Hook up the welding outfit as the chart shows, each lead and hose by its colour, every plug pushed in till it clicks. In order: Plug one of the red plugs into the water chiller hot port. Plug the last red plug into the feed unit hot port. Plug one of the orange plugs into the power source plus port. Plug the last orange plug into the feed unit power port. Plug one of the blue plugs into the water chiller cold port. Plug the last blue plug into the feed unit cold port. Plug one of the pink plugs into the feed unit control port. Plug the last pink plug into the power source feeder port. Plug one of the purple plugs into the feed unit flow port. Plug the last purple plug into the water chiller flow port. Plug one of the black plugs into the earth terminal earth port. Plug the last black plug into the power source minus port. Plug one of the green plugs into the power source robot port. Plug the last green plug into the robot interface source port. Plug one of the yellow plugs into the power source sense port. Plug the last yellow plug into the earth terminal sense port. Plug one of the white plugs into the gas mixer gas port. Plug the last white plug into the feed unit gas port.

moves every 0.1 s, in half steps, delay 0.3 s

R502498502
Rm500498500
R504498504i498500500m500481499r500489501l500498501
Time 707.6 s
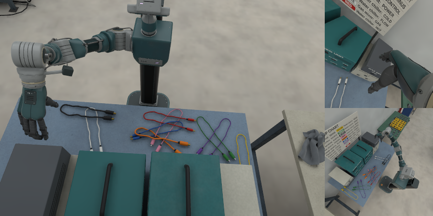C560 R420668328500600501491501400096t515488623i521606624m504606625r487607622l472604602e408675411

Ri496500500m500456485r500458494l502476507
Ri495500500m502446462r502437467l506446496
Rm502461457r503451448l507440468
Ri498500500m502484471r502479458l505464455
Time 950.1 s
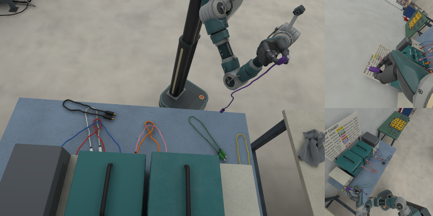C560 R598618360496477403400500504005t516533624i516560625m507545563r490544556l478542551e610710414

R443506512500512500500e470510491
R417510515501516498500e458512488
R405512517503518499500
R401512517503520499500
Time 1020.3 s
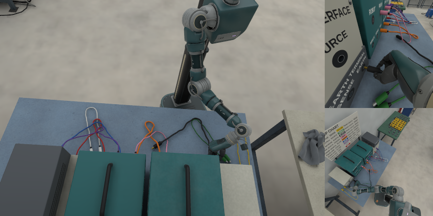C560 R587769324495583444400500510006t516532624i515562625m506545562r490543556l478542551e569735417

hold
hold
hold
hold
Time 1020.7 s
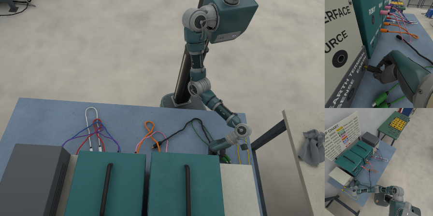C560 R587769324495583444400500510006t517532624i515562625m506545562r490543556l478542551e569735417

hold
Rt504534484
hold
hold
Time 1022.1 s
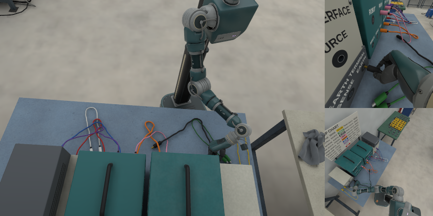C560 R587769324495583444400500510006t516532624i515562625m506545562r490543556l478542551e569735417

hold
hold
hold
hold
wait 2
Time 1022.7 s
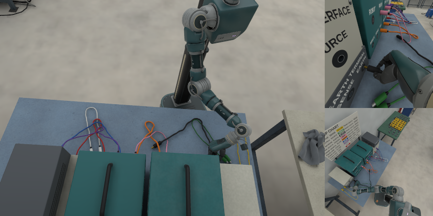C560 R587769324495583444400500510006t516532624i515562625m506545562r490543556l478542551e569735417

hold
hold
hold
hold
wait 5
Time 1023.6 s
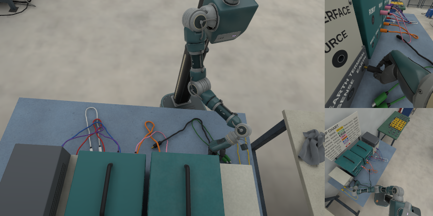C560 R587769324495583444400500510006t516532624i515562625m506545562r490543556l478542551e569735417

hold
hold
hold
hold
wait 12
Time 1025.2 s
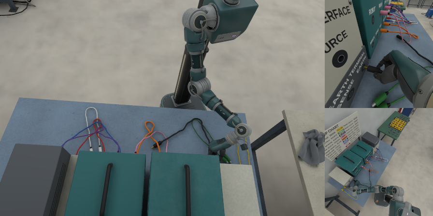C560 R587769324495583444400500510006t515532624i515562625m506545562r490543556l478542551e569735417

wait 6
R504498500
R504500498
R504500496
R502500496
R502498496
R502500496
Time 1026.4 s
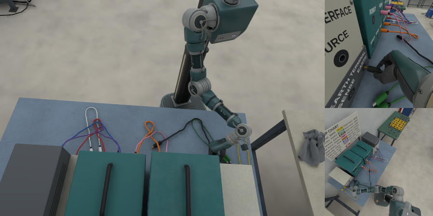C560 R588769323495583444400500510006t515532624i515562625m506545562r490543556l478542551e570734416

hold
hold
hold
R502496498
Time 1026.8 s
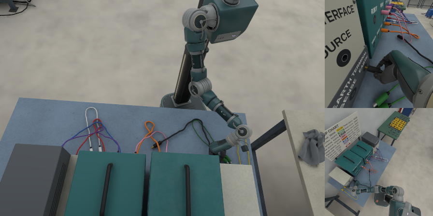C560 R588769322495583445401500510006t515533624i515562625m506545562r490543556l478542551e570734415

R502494498
R502494496
R502494492
R502496490
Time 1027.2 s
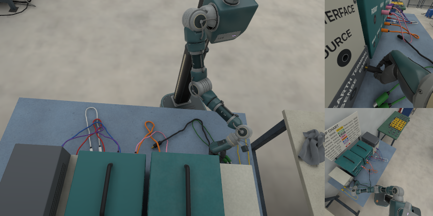C560 R588769322495583445401500510006t515533624i515562625m506545562r490543556l478542551e570733415

R502496488
R504498490
R504498488
R504498484
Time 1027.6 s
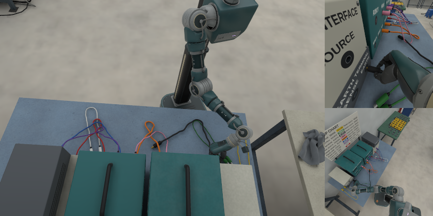C560 R588769321494583445401500510006t514533624i515562626m506545562r490543556l478542551e571732414

R506496482
R506496482
R506498484t508532485i507465482
R506498488
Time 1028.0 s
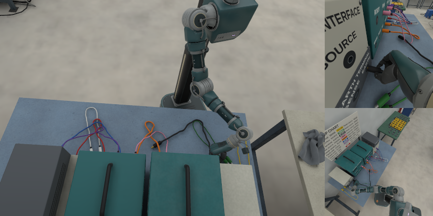C560 R588769320494583445401500511006t513533624i515563626m506545562r490543556l478542551e572731412

hold
hold
R504498498
R502498506t507524491i505472489
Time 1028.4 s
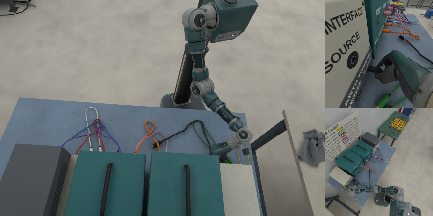C560 R588769319494583445401500511005t512534623i515563626m506545562r490543556l478542551e572731412

R502498506t502509498i502490498
Rt499500500i500501500
R502496504t498499500i499501500
Rt499498499i499501499
R502498504i500501499
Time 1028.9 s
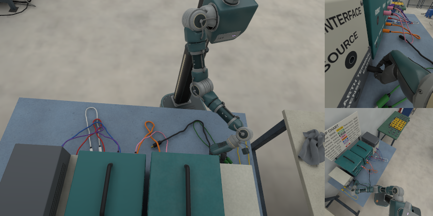C560 R588769319495583445401500510007t514533624i516564626m506545562r490543556l478542551e571732413

Rt500494500i500504500m500500502r500499501l500499501
Rt501491501i500508500m500499506r500499502
Rt502492501i500506500m500498507r500498506l501498505
Ri500501499m500499507r500499504l501499504
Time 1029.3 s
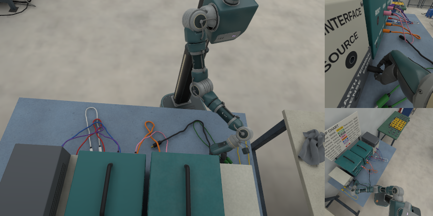C560 R588768319495583444400500510010t513531623i515567626m506545562r490543556l478542551e571732413

Rm500500506r500499506l501498504
Ri500498500r500499505l500500504
R500496504t501500500
R502488510m500500501r500500502l500500502
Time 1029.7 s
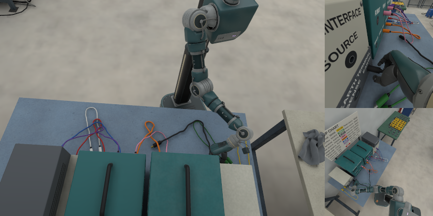C560 R588768320495583444400500510021t514522624i515573625m506543571r490541561l479540555e571732413

R502476518
R504466526
R504458534e488508510
R505454544500498500500
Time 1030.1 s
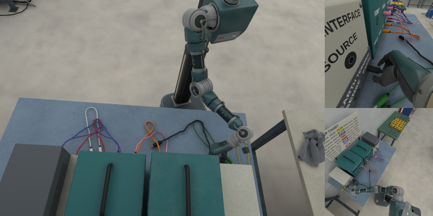C560 R588767320495583444400500510021t515522624i515572626m506543574r490540565l478539559e571732414

R503454554
R503454566500496502500
R503454574500496502500
R503454578500496500500
